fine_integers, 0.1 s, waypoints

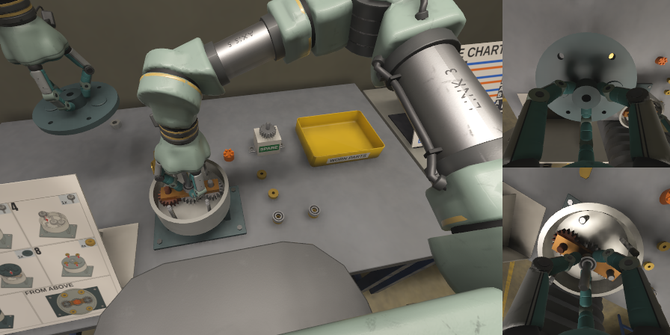R 407 65 144, 0 11 -99, 0 -99 -11, 22, tips 0 -17 146, 18 9 147, -18 9 146. L 589 275 260, 0 0 -100, 50 -87 0, 33, tips 0 25 145, 22 -12 146, -20 -12 146. Camera 102 -11 574, 60 -12 -79, -18 -98 0
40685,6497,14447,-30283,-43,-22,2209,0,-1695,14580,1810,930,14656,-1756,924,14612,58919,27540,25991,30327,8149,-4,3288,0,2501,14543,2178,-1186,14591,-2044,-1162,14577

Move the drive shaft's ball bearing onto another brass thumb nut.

40689,6483,15321,-30285,-38,-32,727,0,-459,13994,29,128,13764,-142,104,13711,58873,27456,26267,30360,8037,33,1840,100,-238,13134,-1359,1184,11589,1117,480,12478
